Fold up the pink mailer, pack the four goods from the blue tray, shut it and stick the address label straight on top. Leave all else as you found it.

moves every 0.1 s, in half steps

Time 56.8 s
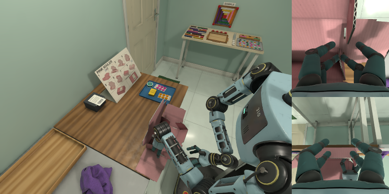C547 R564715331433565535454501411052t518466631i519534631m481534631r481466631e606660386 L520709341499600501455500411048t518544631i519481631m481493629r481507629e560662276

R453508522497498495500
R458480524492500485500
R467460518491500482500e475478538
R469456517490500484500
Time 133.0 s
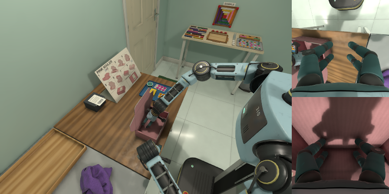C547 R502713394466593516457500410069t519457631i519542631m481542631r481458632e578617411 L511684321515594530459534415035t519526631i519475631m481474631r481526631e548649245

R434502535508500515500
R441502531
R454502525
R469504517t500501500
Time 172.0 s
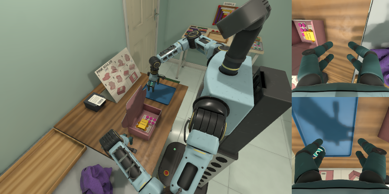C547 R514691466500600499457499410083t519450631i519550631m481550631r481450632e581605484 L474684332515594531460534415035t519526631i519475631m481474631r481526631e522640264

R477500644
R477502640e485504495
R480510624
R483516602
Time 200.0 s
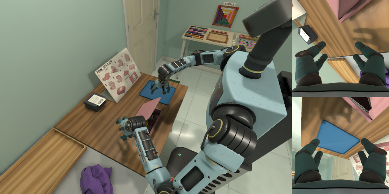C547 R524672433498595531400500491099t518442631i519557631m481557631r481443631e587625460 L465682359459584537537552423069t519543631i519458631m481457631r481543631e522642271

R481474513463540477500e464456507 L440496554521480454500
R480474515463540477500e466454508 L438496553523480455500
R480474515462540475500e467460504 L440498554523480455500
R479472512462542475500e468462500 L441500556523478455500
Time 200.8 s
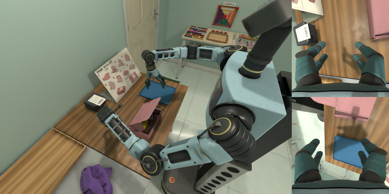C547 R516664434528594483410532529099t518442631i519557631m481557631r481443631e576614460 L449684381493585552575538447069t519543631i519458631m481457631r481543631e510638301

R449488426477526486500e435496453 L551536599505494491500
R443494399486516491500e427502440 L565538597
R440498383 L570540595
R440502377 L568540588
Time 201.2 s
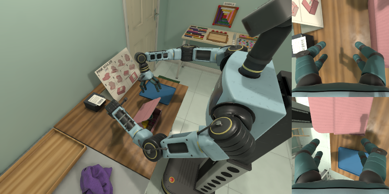C547 R507663421533589470417542535099t518442631i519557631m481557631r481443631e565613452 L457690398496584554578536449069t519543631i519458631m481457631r481543631e513639313

R438502374 L565540578
R440504375 L554538552
R447506381 L545536523
R470514406 L536534499
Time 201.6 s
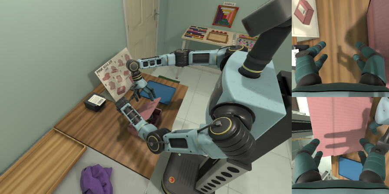C547 R498664401533589469417543536091t518442631i519550633m481557631r481443631e554613438 L465697407497584554579535450069t519543631i519458631m481457631r481543631e517640319

R491520432i500508498 L535528495
R506518462 L522520490
hold
Rm500507498
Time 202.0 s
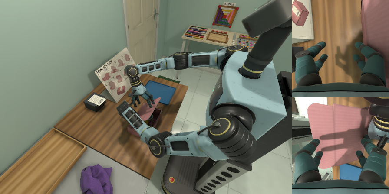C547 R497666393532590469418542538099t518442631i519557631m481551633r481443631e553615434 L469701406499583556579535450069t519543631i519458631m481457631r481543631e519643317

Rm500509497
Rm500511497 L507498504
Rm500513496
R509512490499492502500m500514496
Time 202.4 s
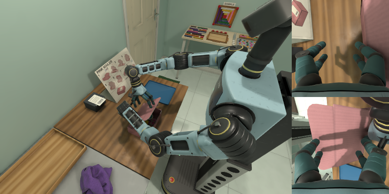C547 R497666392531590469418542538099t518442631i519557631m481550633r481443631e553615434 L470701406500583556579534450069t519543631i519458631m481457631r481543631e519642317

R526536479499486502500m500515495
R542558470m500515495
R552574469499488502500m500514495e523538508
R558580473501492504500e530540516
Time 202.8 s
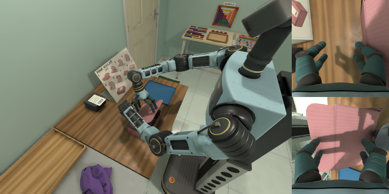C547 R502674389531590471415541535099t518442631i519557631m481564629r481442631e555620435 L470701407498584554579535449069t519543631i519458631m481457631r481543631e519643318

R556580477506498515500m500498501r500501500
R551574481511502525500m500492503
R543564485514504534500
R535554489517504539500m500494502
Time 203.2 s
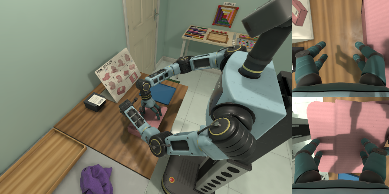C547 R509686386521595476412529537099t518442631i519557631m481560630r481442631e562626440 L470701407496584554578536449069t519543631i519458631m481457631r481543631e519643317

R528546490519506544500
R523540493519506544500
R519534494518508546500
R516532495519506544500
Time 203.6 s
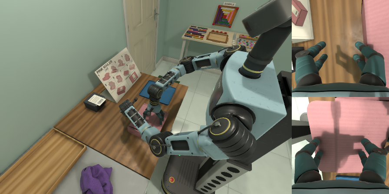C547 R513694385496599487409502541099t518442631i519557631m481558631r481443631e569629445 L470701407495584554578536449069t519543631i519458631m481457631r481543631e519643317

R514528496520506547500
R509526499521506545500
R504524499520506547500
R502526501519508544500e518520497
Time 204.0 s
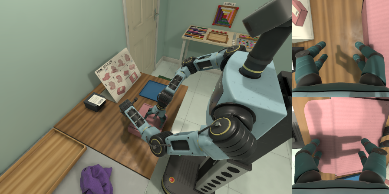C547 R514698385471596498413475543099t518442631i519558631m481557631r481440630e574632447 L470701407495584554578537449069t519543631i519458631m481457631r481543631e519643317

R506526500520506542500r500503501
R515520494515506537500r500503501
R527514488511504529500
R537506485r500502501
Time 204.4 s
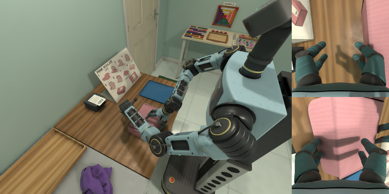C547 R515700384453588508422454543099t518442631i519558631m481557631r481443631e577635446 L470701407496584554578536449069t519542631i519458631m481457631r481543631e519643317

R539500483503500505500 Lt500501500
R532496485499500497500
hold
Rr500499500
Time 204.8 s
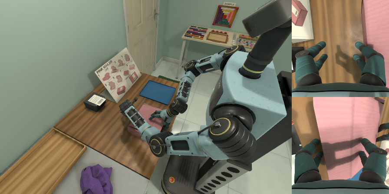C547 R520700382451587508423453543099t518442631i519557631m481559631r481444632e579637446 L470701407495584554578536449069t519543631i519458631m481457631r481543631e519643317

R505498497501500498500
R503498499
Rm500497501
R500498500499500497500
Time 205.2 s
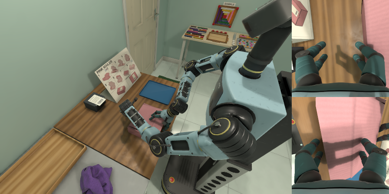C547 R521700382452587508423454543099t518442631i519557631m481559631r481443631e578637446 L470701407495584554578536449070t519543631i519458631m481457631r481543631e519643317

R498494499496500488500 L503498497500498500500
R497486501490500478500m500497501 L504498493
R496480501487500470500e480476508
R496480501485500468500
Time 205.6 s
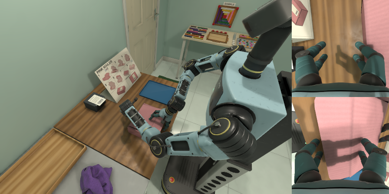C547 R521699382461592504419463545099t518442631i519558631m481557631r481443631e577636446 L470701406495584554579537450069t519543631i519458631m481457631r481542631e519644316

R491484501487498475500
R491490503
R488498504499500497500m500499500
R487502506504502508500
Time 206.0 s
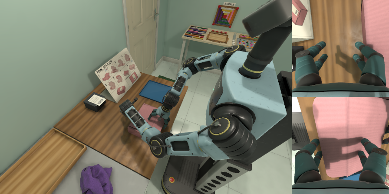C547 R519697383471596499415474546099t518442631i519558631m481556632r481443631e575633447 L470701406495584553579536450069t519543631i519458631m481457631r481542631e519643316

R487500508508502515500m500501500 Lr500501500
R484492510509502518500
R479482512505502510500t500501500
R472474514499500497500
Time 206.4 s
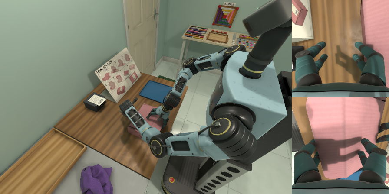C547 R517696384464593503418466545101t518440630i519558631m481557632r481440631e575633447 L470700406495584553579536450068t519542631i519458631m481457631r481542631e519643316

R465472516494498487500t500504501 Lr500502500
R458474518491498482500r500504501 Lr500503500
R456480519490498480500t500506501r500505501 Lr500504500
R453488520489498477500r500506501
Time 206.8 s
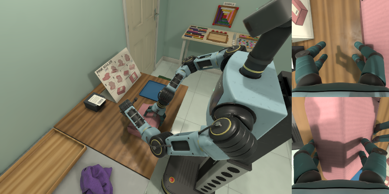C547 R512692386472596499414476546102t518439630i519558631m481559631r481439630e573630447 L470700406495584553579536450067t519541631i519458631m481457631r481540631e519643317

R453498520489498475500t500508502m500499500r500507502 Lt499503500r500506500
R453506520487496475500m500497501r500507502 Lr500506499
R458512520487496475500t500507502m500494501r500507502 Lt500504500
R463512515489498477500 Lr500506499
